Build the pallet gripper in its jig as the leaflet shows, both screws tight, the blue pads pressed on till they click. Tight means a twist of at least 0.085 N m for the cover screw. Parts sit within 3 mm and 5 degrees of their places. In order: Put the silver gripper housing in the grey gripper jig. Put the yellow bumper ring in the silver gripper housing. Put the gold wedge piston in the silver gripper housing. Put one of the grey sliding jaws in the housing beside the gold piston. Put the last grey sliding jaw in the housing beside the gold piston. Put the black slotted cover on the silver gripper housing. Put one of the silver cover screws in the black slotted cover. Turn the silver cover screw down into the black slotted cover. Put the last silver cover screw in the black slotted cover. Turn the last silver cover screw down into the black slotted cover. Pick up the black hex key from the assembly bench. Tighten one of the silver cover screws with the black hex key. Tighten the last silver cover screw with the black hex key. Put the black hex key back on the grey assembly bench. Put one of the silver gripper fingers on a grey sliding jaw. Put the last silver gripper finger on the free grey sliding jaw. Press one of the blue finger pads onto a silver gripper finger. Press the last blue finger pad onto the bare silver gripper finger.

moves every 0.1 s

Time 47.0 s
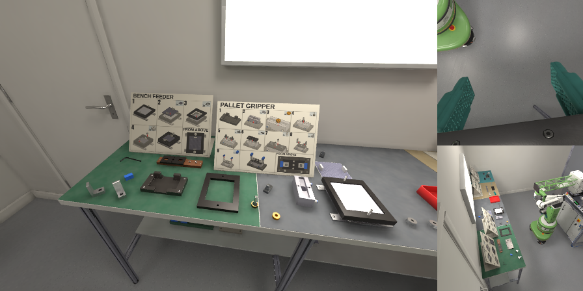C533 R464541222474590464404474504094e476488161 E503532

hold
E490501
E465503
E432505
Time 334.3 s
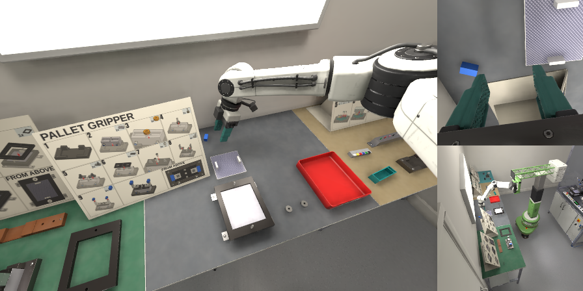C551 R503616362473596491532500405054e580533313 E478550

R478516526497525515500e495527497
R477516525499523514500e492526498
R479514522500519512500e493521497
R483512518501516510500
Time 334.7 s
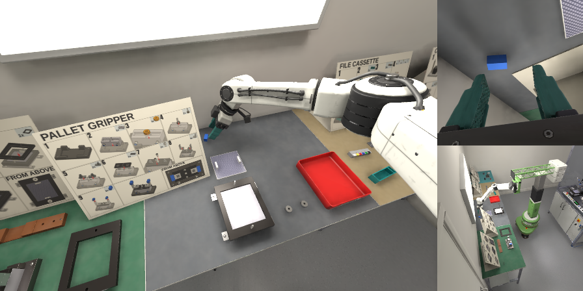C551 R494623372453588500500499400054e576544312 E478550

R487509514501512507500
R491506509501508505500
R495502505501504503500
R499500501501502501500
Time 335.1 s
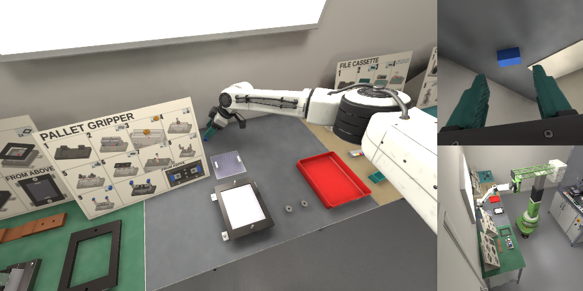C551 R490626377446584507487499401054e575548311 E478550

R500499500
hold
hold
R494507500
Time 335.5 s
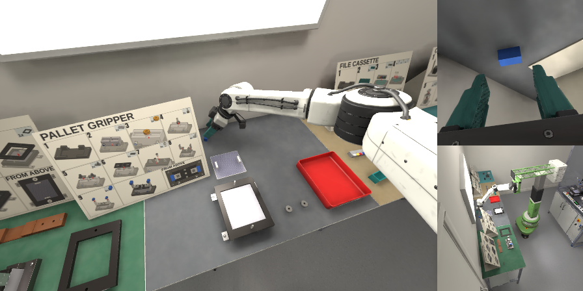C551 R490626377446584508486500401054e575548311 E478550

R489514500
R488518499
R493518500
R497516500
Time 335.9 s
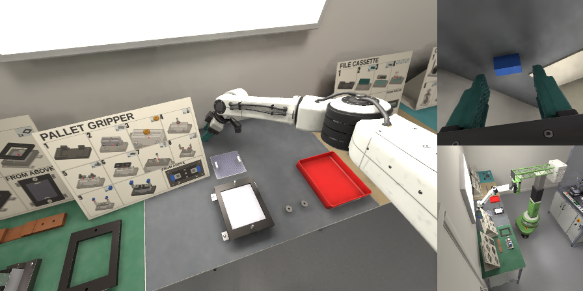C551 R485633377446584508486500401054e569553311 E478550

R499512500e494504499
R500505500
hold
hold
R501500500500500500460
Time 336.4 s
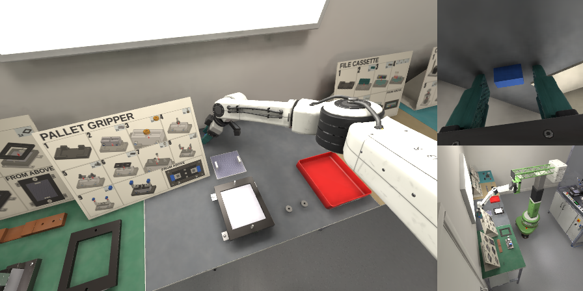C551 R485636377446584508486500401054e567554310 E478550

R500500500500500500460
R500499500500500500460
R500499499500500500460
R500499500500500500460
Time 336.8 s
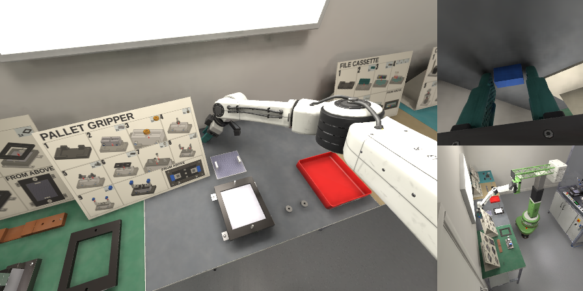C551 R485636377446584508486500401034e568554310 E478550

R500500500500500500465
hold
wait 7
R501500500
hold
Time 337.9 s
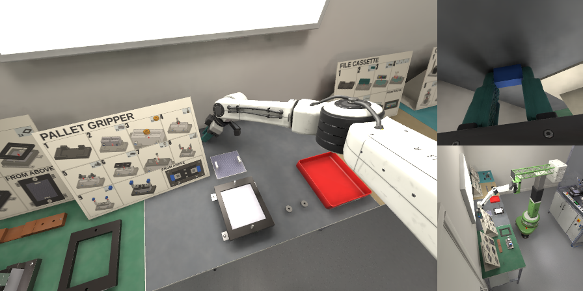C551 R485636377446584508486500401030e567554310 E478550

hold
hold
R506488499
R512476498
R518467495500499500500
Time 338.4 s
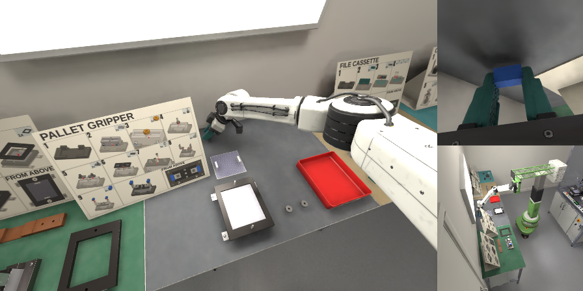C551 R488631377446584508486500401030e572551311 E478550

R520466489500497500500e533478499
R523468481500494500500e537477496
R524472471500491500500e539480493
R524475463499489501500e540483490
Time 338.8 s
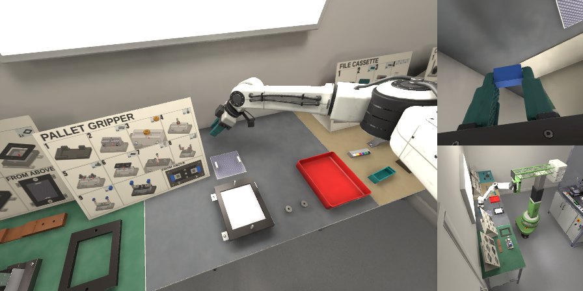C551 R497618369446584504493501400030e588543309 E478550

R524476458499488501500
R523478454499487500500
R520478452499487500500e535484484
R516480452499487500500e528485486
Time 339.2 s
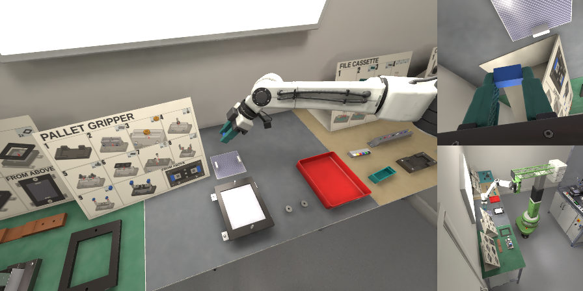C551 R507608350446584495511501401030e605536303 E478550

R513483453500487500500e526488485
R509487458500489500500e519492488
R506490465499491500500e514492491
R504493475499493500500
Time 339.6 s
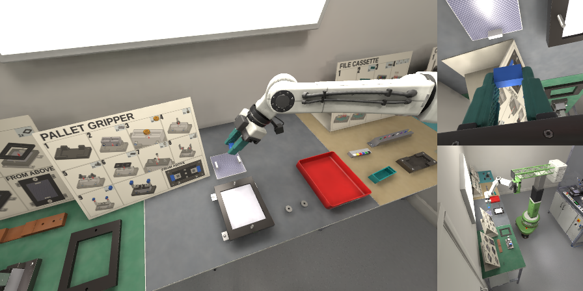C551 R512603333448584486526500403030e613531297 E478550

R503495484
R501497492500498500500
R500499497
hold
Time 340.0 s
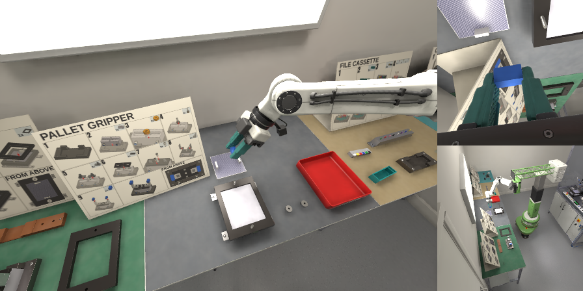C551 R513601328448584484530500405030e615530296 E478550

hold
hold
B499505500
B498511500
B497516500
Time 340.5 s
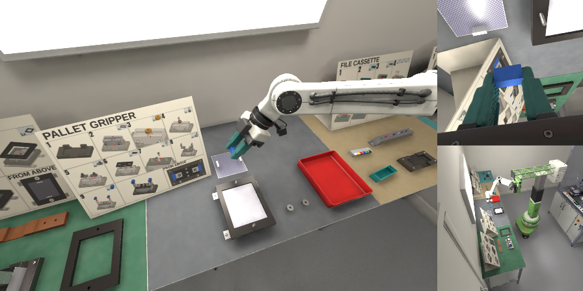C551 R513601328448584484530500405030e615530296 E478550

B497521500
B496526500
B495531500
B494535499
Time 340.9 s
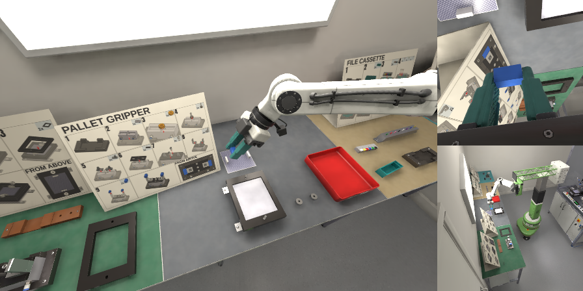C551 R512601328448584484530500405030e615530296 E478550

B493540499
B492544500
B492548500
B492551500
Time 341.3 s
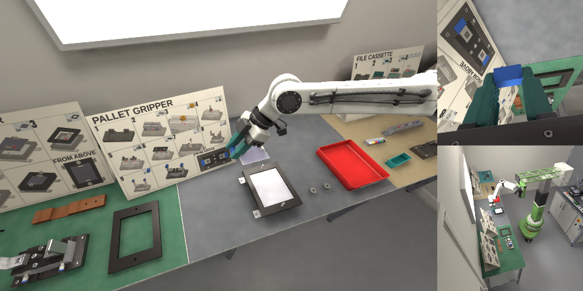C551 R512601328448584484530500405030e615530296 E478550

B491553500
B490556500
B490558499
B490559499
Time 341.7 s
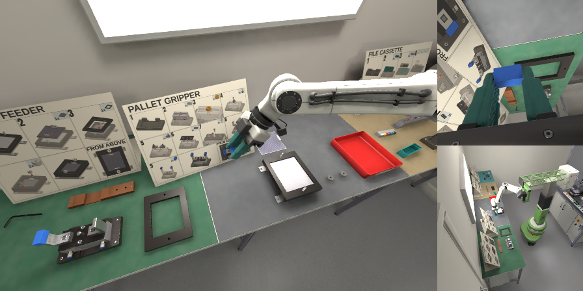C551 R513601328448584484530500405030e615530296 E478550

B490559500
B490559500
B490559500
B490558500
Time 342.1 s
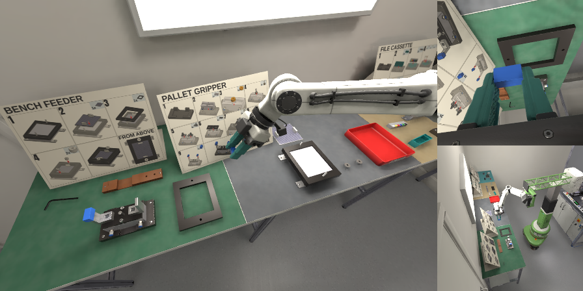C551 R512601328448584484530500405030e615530296 E478550

B490557499
B491555499
B491552500
B491550500
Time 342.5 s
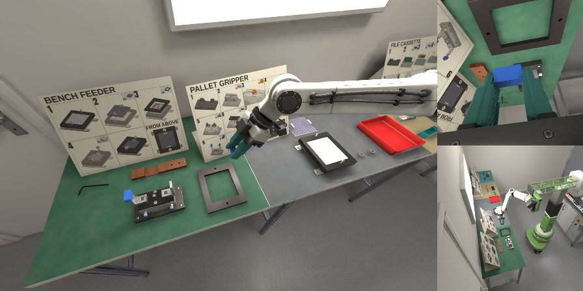C551 R513601328448584484530500405030e615530296 E478550

B492547500
B493543500
B494538500
B494534500
